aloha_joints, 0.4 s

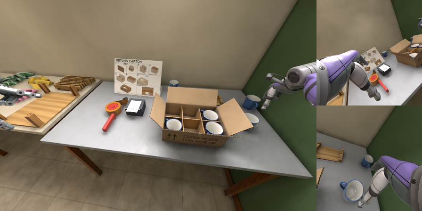R joints 104 52 -76 56 59 -62 39, 656 -481 992, 0 0 -100, 85 -52 0, 69, tips 15 -12 123, 16 101 125, 6 44 74, -10 40 66. L joints 103 126 -78 116 145 -42 -46, 339 444 1122, 35 -28 -89, -87 24 -42, 66, tips 15 9 124, 15 -100 126, 6 -43 74, -10 -40 66. Torso joints 447. Base. Head 7 41. Camera 163 11 1340, 75 10 -66, 13 -99 0
[1.795, 2.196, -1.367, 2.021, 2.524, -0.735, -0.801, 0.69, 0.015, 0.009, 0.124, 0.015, -0.100, 0.126, 0.006, -0.043, 0.074, -0.010, -0.040, 0.066, 1.821, 0.915, -1.330, 0.971, 1.035, -1.074, 0.689, 0.72, 0.015, -0.012, 0.123, 0.016, 0.101, 0.125, 0.006, 0.044, 0.074, -0.010, 0.040, 0.066, 0.447, 0.000, 0.000, 0.000, 0.131, 0.720]

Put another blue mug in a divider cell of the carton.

[1.794, 2.195, -1.367, 2.021, 2.523, -0.734, -0.800, 0.69, 0.015, 0.009, 0.124, 0.015, -0.102, 0.125, 0.006, -0.043, 0.074, -0.010, -0.040, 0.065, 1.765, 0.900, -1.373, 0.945, 1.031, -0.988, 0.735, 0.72, 0.015, -0.012, 0.123, 0.016, 0.105, 0.124, 0.006, 0.044, 0.074, -0.010, 0.040, 0.065, 0.448, 0.000, 0.000, 0.000, 0.131, 0.720]
